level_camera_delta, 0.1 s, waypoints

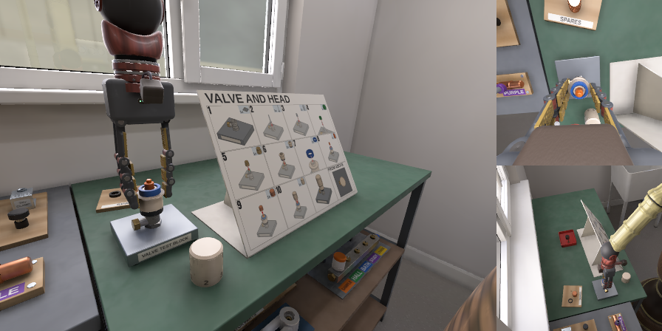R -166 169 364, 0 100 0, 80 0 60, 45. Base. Camera 1046, 1 31 95, 100 -4 0

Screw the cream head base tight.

R500499500500573500490 B500499500
